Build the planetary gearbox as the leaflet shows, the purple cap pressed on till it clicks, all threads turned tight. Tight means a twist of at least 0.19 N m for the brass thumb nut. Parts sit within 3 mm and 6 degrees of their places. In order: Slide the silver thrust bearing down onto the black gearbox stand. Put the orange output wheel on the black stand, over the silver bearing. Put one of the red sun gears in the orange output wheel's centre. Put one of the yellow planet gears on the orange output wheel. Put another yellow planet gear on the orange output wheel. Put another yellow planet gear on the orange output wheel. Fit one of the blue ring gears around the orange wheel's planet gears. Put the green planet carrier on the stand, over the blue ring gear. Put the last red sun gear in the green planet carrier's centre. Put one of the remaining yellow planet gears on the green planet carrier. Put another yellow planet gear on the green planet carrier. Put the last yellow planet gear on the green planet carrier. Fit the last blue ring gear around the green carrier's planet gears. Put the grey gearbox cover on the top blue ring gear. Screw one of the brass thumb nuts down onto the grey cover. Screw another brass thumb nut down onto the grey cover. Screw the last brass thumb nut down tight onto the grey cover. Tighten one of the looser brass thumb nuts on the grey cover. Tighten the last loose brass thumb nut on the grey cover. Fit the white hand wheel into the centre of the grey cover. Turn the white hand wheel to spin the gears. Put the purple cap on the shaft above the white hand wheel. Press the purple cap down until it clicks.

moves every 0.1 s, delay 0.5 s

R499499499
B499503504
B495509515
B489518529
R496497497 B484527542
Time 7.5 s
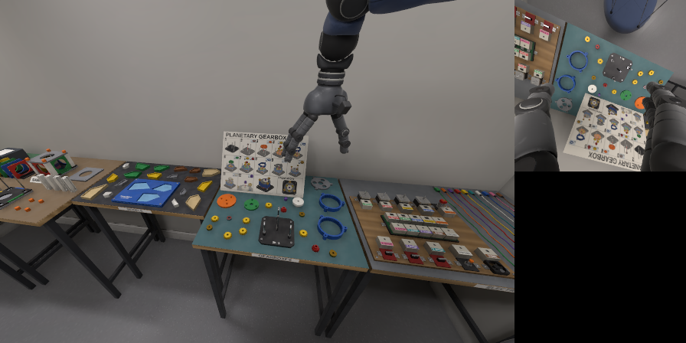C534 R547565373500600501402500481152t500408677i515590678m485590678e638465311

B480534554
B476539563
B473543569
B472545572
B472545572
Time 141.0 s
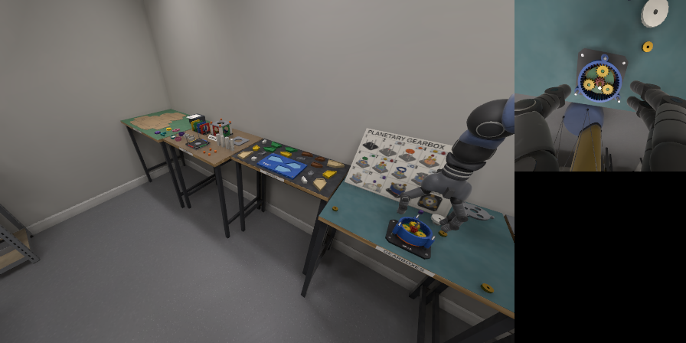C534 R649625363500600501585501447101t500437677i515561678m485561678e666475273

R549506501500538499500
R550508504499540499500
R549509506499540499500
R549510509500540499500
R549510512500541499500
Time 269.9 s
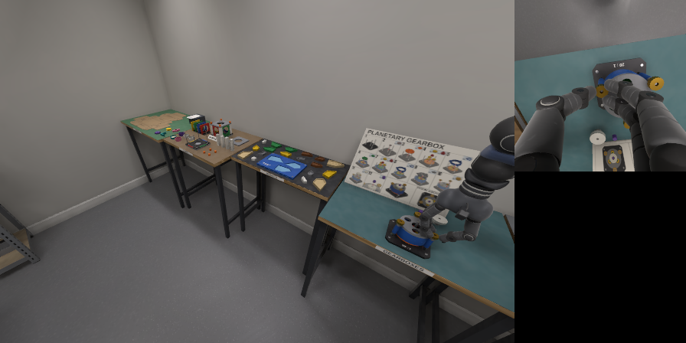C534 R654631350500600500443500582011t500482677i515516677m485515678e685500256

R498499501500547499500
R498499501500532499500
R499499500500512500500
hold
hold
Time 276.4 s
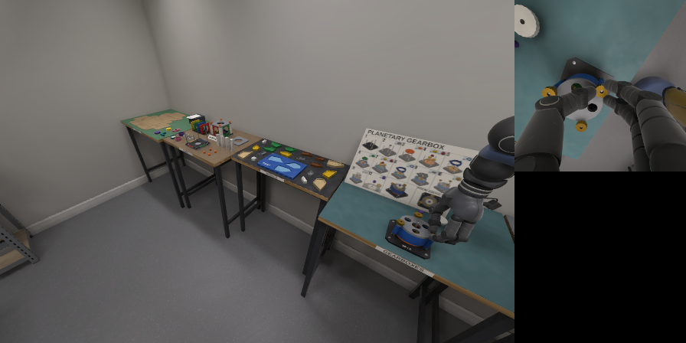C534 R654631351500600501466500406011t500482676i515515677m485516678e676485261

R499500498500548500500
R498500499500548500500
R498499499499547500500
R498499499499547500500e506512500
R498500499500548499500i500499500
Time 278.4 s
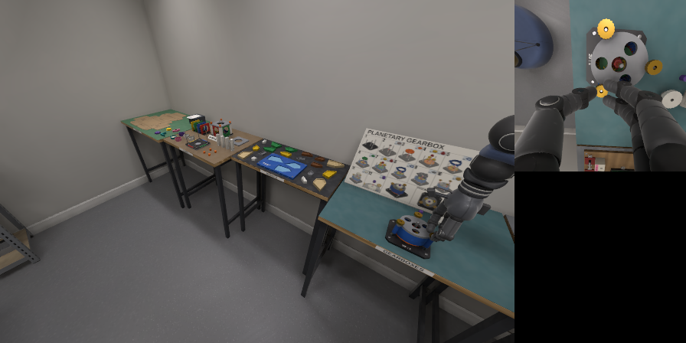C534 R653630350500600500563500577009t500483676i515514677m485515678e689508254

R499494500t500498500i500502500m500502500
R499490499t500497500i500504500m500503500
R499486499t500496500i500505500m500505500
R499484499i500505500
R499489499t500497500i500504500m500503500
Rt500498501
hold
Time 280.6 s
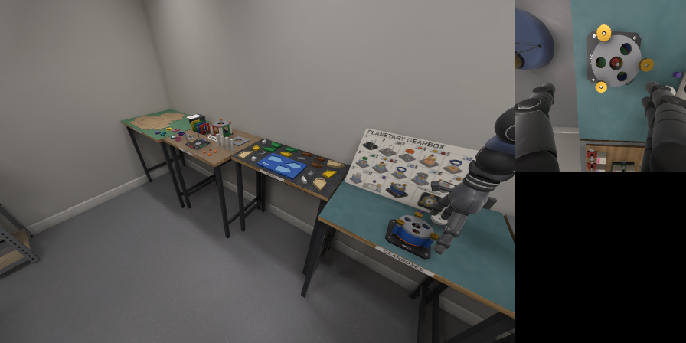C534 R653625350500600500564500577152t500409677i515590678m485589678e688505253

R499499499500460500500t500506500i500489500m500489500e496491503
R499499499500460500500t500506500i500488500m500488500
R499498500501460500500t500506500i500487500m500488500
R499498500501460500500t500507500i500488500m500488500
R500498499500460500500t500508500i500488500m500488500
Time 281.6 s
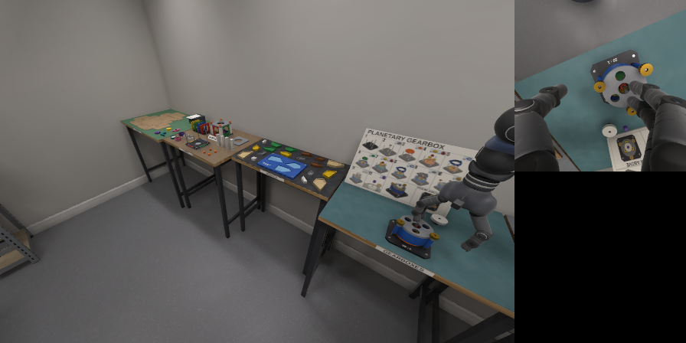C534 R653625351500600500449500586103t500432677i515557678m485559678e684498254

R499498499500461500500t500511495i500489491m500489489
R499498499500460500500t500512490i500490497m500490495
R499498499500460500500t500512485i500494499m500491498
R499498499500460501500t500512486i500495499m500494499e494490503
R499499500501460501500t500510491i500495500m500495500
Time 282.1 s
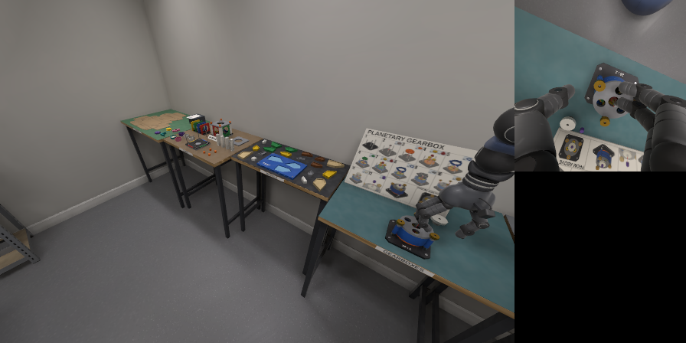C534 R653625351500600500404500526069t500446677i515537666m485539668e682493255

R500498500501460500500t500507496m500496500
R500498499501461500500t500506499
R499498499500461500500t500505500m500498500
R499498499500460500500m500500499
R500499499501461500500t500504499i500498499m500498499
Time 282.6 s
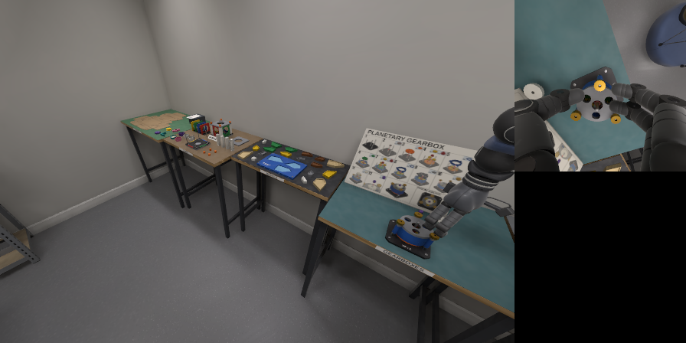C534 R653625351500600500412500452038t500465660i515526660m485525660e678488257

R499504499501474500500t500501500i500499500m500499500
R499511499500490500500t500502499i500498499m500498500e503505508
R499516499t500506498i500495498m500495498e506510509
R499517499t500501500i500500501m500500501e507512508
R499514498t500501502i500502501m500502501
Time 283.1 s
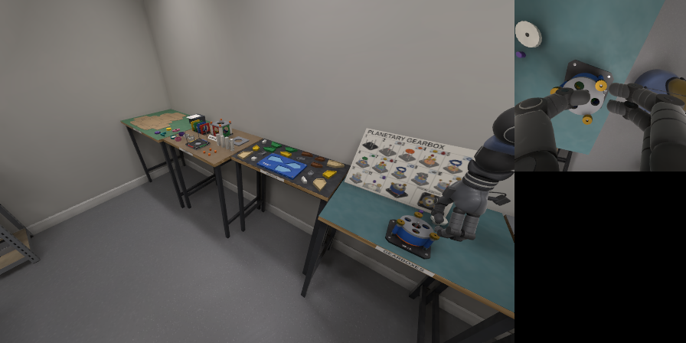C534 R653625351500600500470500405026t500473658i515522660m485522660e675482259

R499510499t500499502
R499505499
R499501499
hold
hold
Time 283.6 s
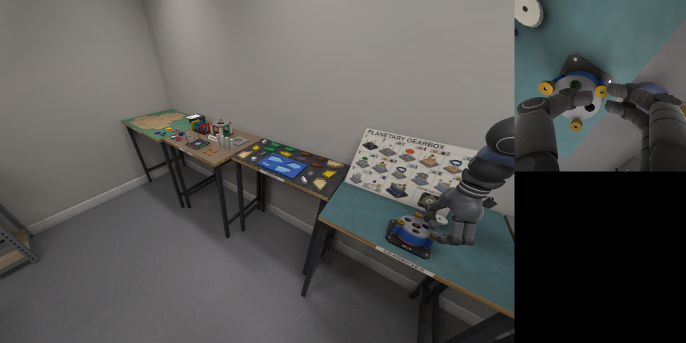C534 R653632351500600500486500401019t500478657i515519659m485519659e676484262

Rt500504500i500497500m500497500
Rt500506500i500495500m500495500
Ri500495500m500495500
Rt500504500i500495500m500495500
Rt500498500i500499500m500495500
Rt500499499m500499500
Rt500507495i500493496m500494496
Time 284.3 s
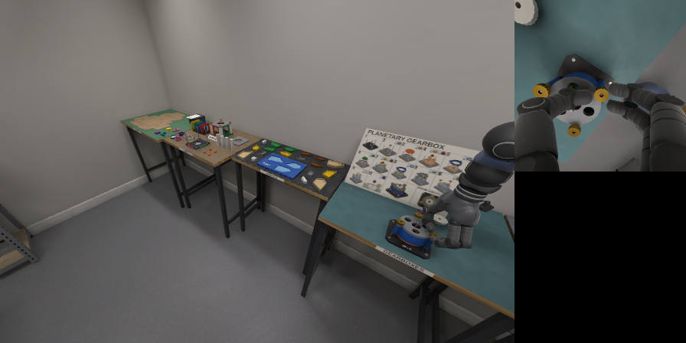C534 R653635351500600500485500401021t500478659i515521660m485521660e677486263

Rt500516491i500487493m500489493
R500498499500501500500t500517490i500485492m500486492
R500498499500516500500t500517490
R500499499500536500500t500518489i500483491m500484491
R500499499500546500500
R500499498500547500500t500520487i500481489m500482489
R500499498500547499500t500522486i500479488m500480488
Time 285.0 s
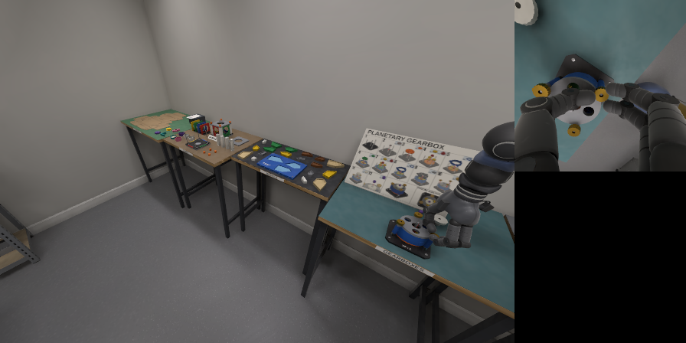C534 R653635351500600500485500401013t500481658i515517660m485516660e677486263

R500499498500547499500t500523485i500478487m500479487e507512497
R500499498500548500500
R499499498500547500500
R499499498500545500500
R499499498500540500500
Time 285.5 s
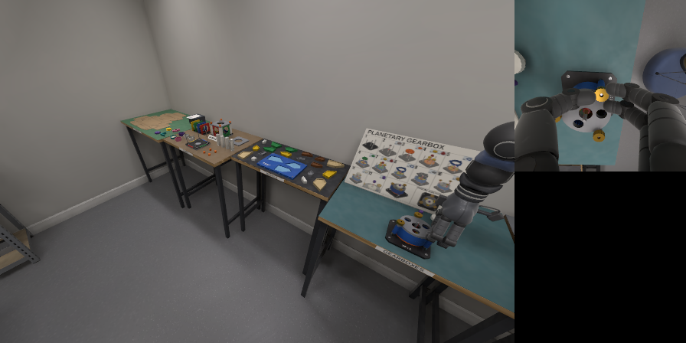C534 R654635351499600500430500429012t500482658i515517661m485516661e680492261

R499499498500532500500
R499499499500519500500
hold
hold
Rt500522486i500481487m500478486
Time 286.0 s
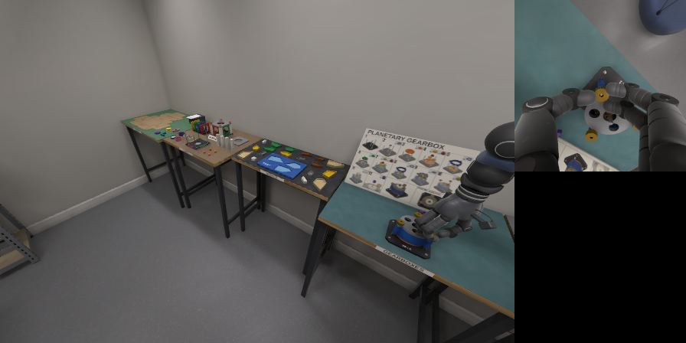C534 R654635351500600501400500508012t500482658i515517661m485516661e684497258

Rt500511494i500491494m500489494
R499497500500500500500t500499500i500501500m500499500
R498488501500495500500t500498500i500502500m500501500
R496480503500487500500t500497500i500503500m500503500e494488501
R492482505500472500500t500496500i500504500m500505500e493487506
R488491507500459500500i500505499m500505499
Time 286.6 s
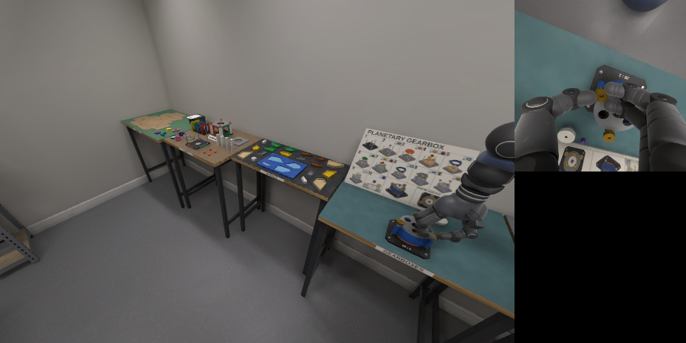C534 R654635350500600500407500537012t500482658i515516661m485517661e685499258

R487496509500454500500m500503499
R487497509501453500500
R487497509501454501500
R487497508500454501500e493492515
R487497509501453500500
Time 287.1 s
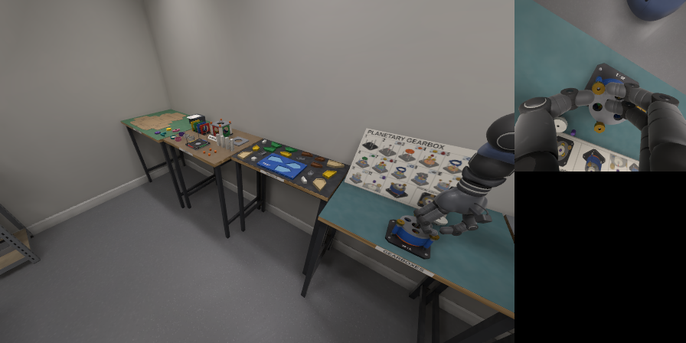C534 R652629352500600500401500515017t500479658i515518662m485519661e682495258

R487498509501453500500
R487499508501453500500
R488499508501453500500
R487500509500453501500e491492517
R487501509500453501500e490492519
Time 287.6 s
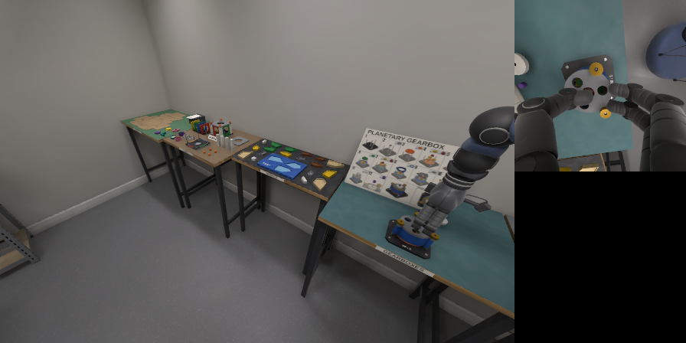C534 R645628357500600500426500433022t500477658i515522661m485522660e679491266

R487503508501454500500e491494518
R489506507501458500500
R492511504501473501500
R497514501500490501500
R499509499500498500500
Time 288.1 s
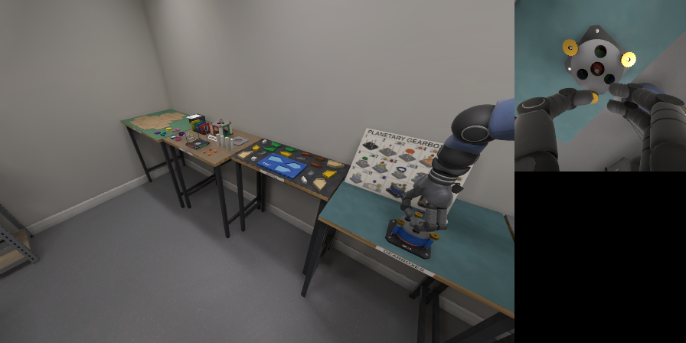C534 R639628363500600500507500400022t500477658i515522661m485522660e674485275

hold
R499498499501500500500
R499497499
hold
Rt500505500i500495499m500496499
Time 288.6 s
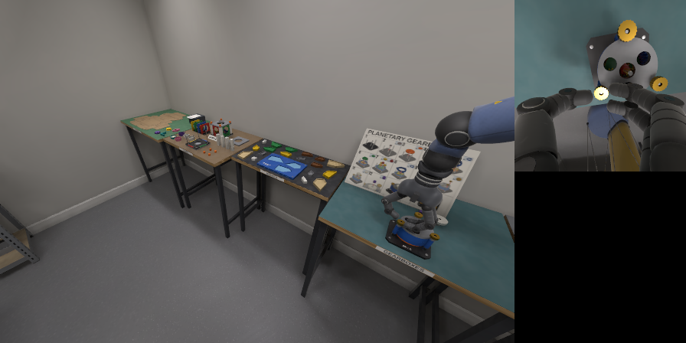C534 R634634366500600500562500422022t500477658i515522661m485522660e671485283

Rt500506500i500494499m500495499
Rm500495500
Rt500500501i500495500m500495500
Rt500498500i500500501m500496500
Rt500507495i500494497m500494497
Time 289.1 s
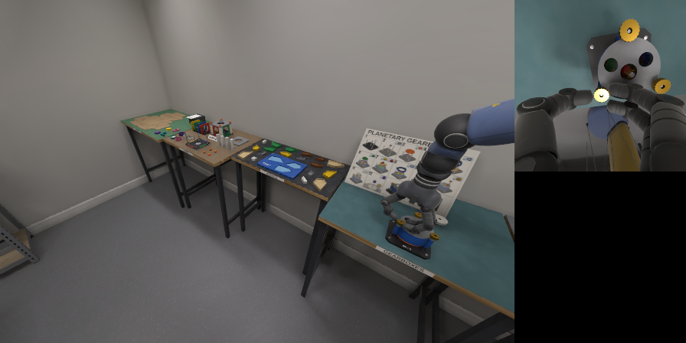C534 R634635366500600500563500422022t500477658i515522661m485522660e671485283

Rt500517489i500487492m500487492
Rt500519488i500485491m500486491
R499499499500504500500t500516490i500487492m500487492
R499499499500520500500t500518490i500485492m500485492
R499499500500538500500t500519489i500483491m500484491
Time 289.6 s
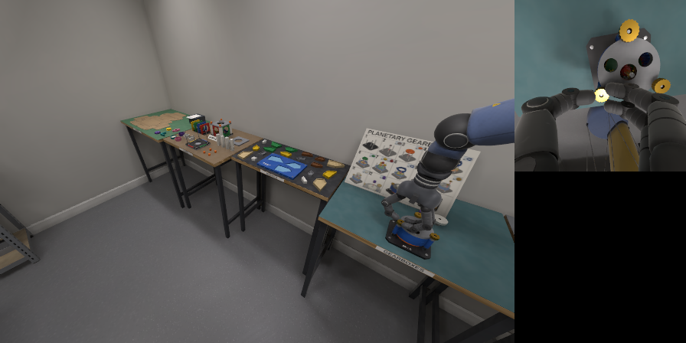C534 R634635366500600500563500422013t500481659i515516661m485517660e671485283

R500499500500546500500t500521487i500481490m500482490
R500500499500548500500t500523485i500479488m500479488e510516498
R500500499500548499500t500523484i500479487m500479487
R500500499500549499500
R500500499500548500500
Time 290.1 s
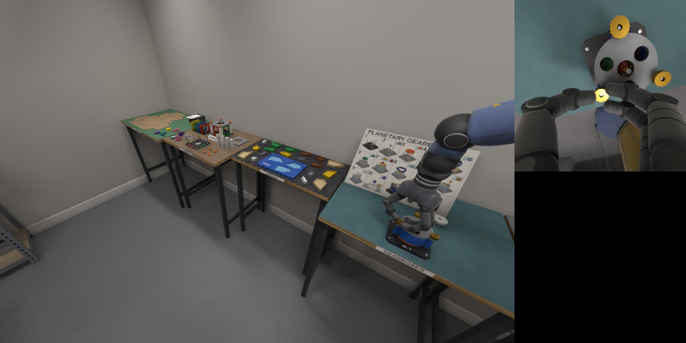C534 R634635366500600500545500411012t500482658i515516660m485517660e672486283

R500500499500548500500
R499500499500545500500
R499500499500540500500
R499500500499531500500e505510501
R498500500499517500500
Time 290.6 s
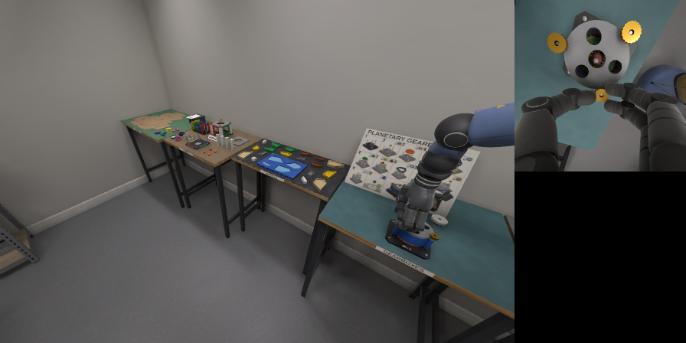C534 R635635366500600501458501409012t500482658i515516661m485517660e677493281

R498500501500506500500
Rt500523485i500482488m500476486
hold
R498499501t500514492i500489493m500485492
Rt500503499i500498499m500497499
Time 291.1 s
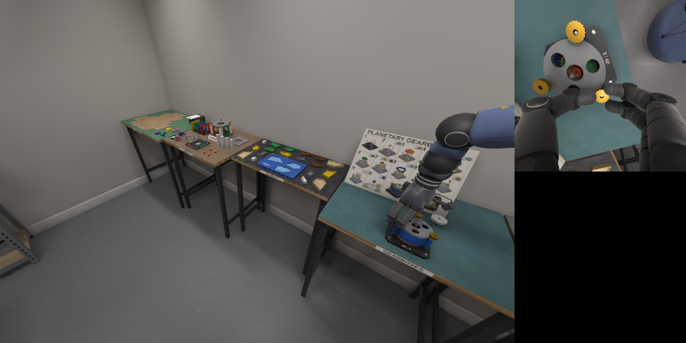C534 R635635366500600500410500456011t500483658i515514661m485519661e680500280

R498494501t500499500i500501500m500501500
R499483501t500497500i500503500m500503500
R506476504500504500500t500496500i500505500m500504500
R521478509500509500500t500495500i500507499m500504500
R536488512500513500500t500497500i500505499m500501499
R543495515500515499500
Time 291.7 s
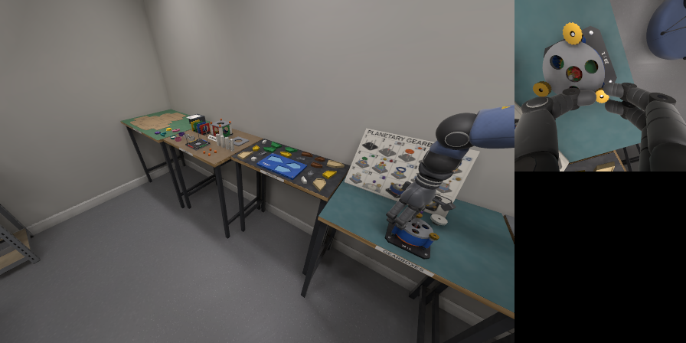C534 R635635366500600500409500458011t500482658i515514661m485519661e681500279

R540502514500514499500
R528509510500510499500e503510506
R515514505500506499500e504512507
R505517501e504513508
R500514499e504511505
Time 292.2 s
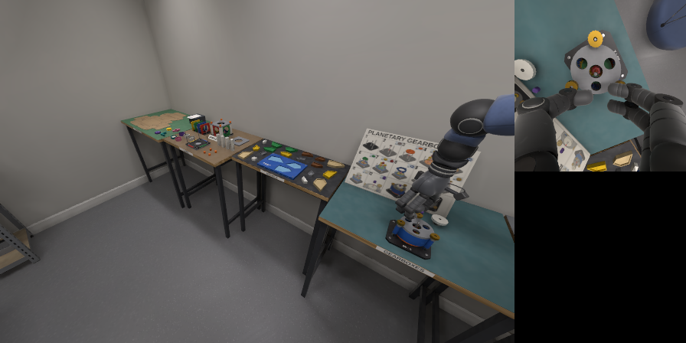C534 R647627370499600500404499472022t500477658i515521660m485522660e681497275

R499507499e503508503
Re502504501
hold
hold
Rt500506500i500495500m500495500
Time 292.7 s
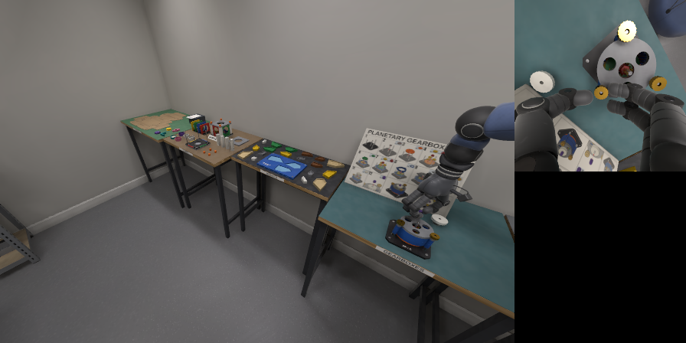C534 R657634374500600500401500485022t500477658i515521660m485522660e682502277

hold
Ri500495500m500495500
Rt500499500i500499500m500495500
Rm500495500
Rm500495500
Rm500498500
Rt500508496i500494497m500495497
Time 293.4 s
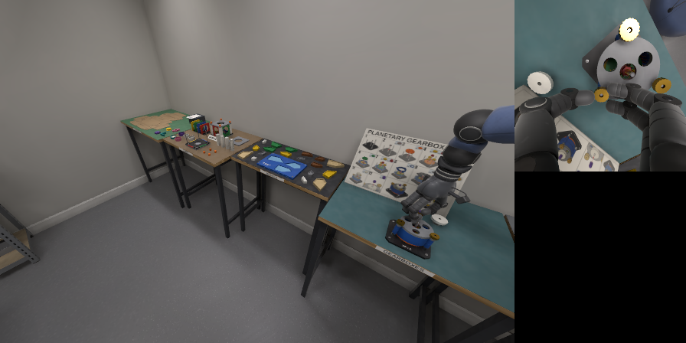C534 R657635375500600500401500485015t500481659i515518660m485519660e682503278

Rt500517490i500486493m500488492
Rt500521487i500482490m500483489
R500499498500508500500t500517490i500484492m500485491
R499499498500526500500
R499499497500541500500t500519489i500482491m500483490
R499499497500547500500t500521487i500480489m500481489
R499499497500548500500t500523485i500478488m500479487e507518499
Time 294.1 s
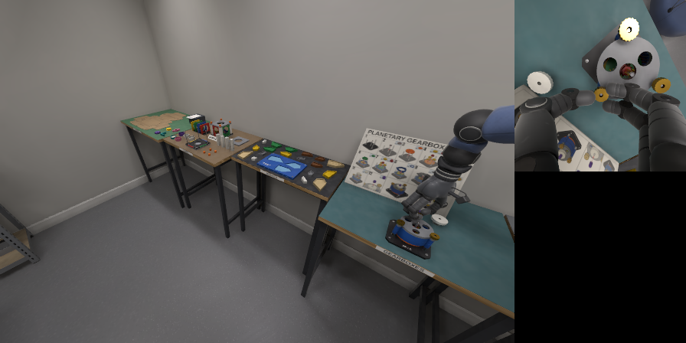C534 R657635375500600500401500485012t500481658i515518660m485515660e682503278

R498499497500548499500i500478487
R498499497500547499500
R498499498500547500500m500479486
R498499498499546500500
R498499498499543500500e500501503
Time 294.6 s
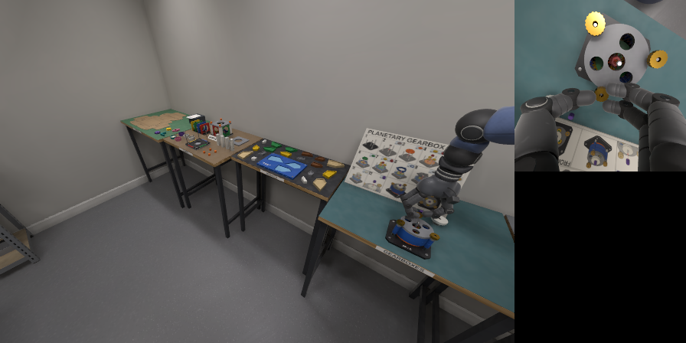C534 R657635374499600500407499537012t500482658i515518661m485515661e685509276

R498499498500538500500e490476506
R498499498500527499500e489474506
R498499498500512500500
hold
R499499498500501500500
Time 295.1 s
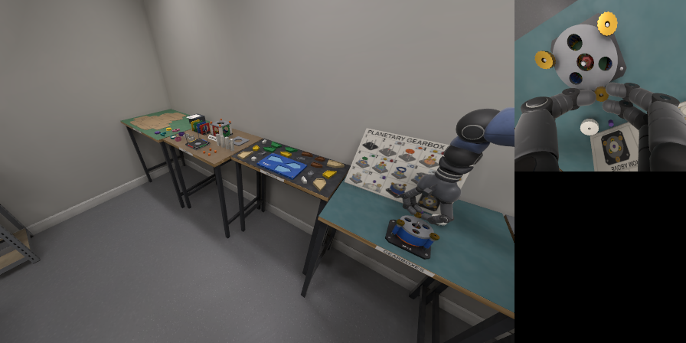C534 R657635374500600500470500596012t500482658i515518661m485515661e689518274

Rt500522486i500479488m500480487
R498499499500499500500t500511494i500489495m500490494
R498499499500496500500t500499500i500500501m500499500
R498499498500483500500t500498500i500502500m500502500
R499499498500466500500t500497500i500503500m500503500e494488505
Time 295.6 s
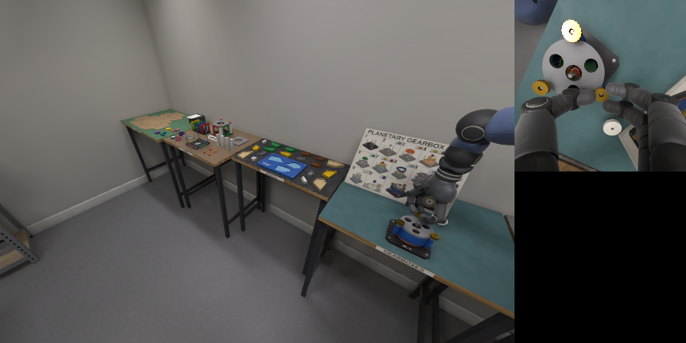C534 R657635374499600500509500600012t500482658i515518661m485515661e686509275

R498499499500455500500t500496500i500504499m500505500
R498499499501452500500t500496500i500504499m500508500
R499498499501451500500t500498500i500502499m500507499
R500498499501452500500m500503499e490483507
R500498500500452500500i500499500
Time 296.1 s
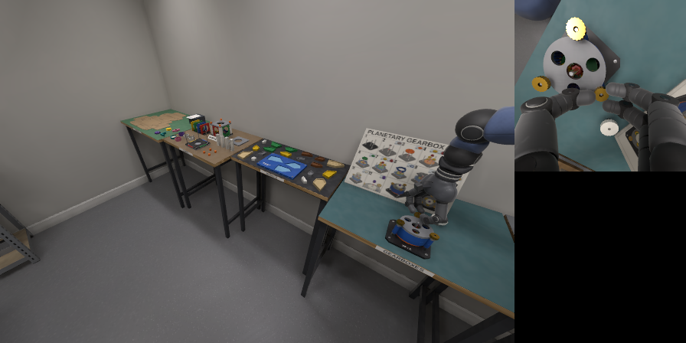C534 R657635374500600500497500600013t500481658i515518661m485515661e685508276

R500498500500452500500m500499500
R500498500501452500500
R500498500501456501500e490487507
R499498499500473500500
R499498499500491500500
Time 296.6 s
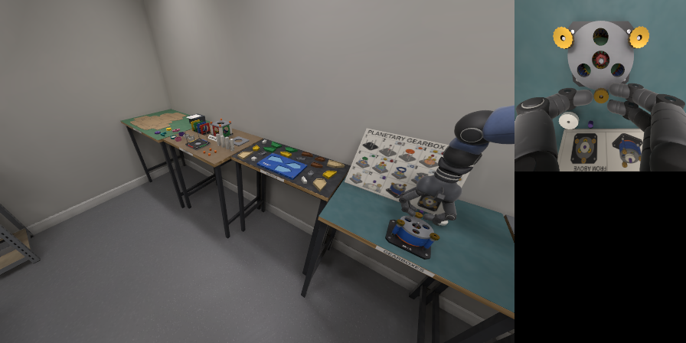C534 R657635374500600500420500560023t500477658i515522660m485523660e680498279

hold
hold
Rt500504500i500496500m500496500
Rt500505500i500495500m500495500
Ri500495500m500495500
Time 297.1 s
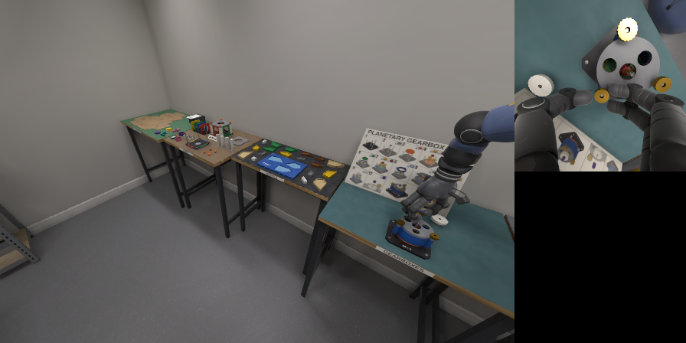C534 R657635374500600500401500486022t500477658i515522660m485522660e674489282

Rt500503500i500495500m500495500
Rt500498500i500495500m500495500
Rt500499500i500499500m500499500
Rt500508495i500493496m500493496
Rt500518489i500486491m500487491
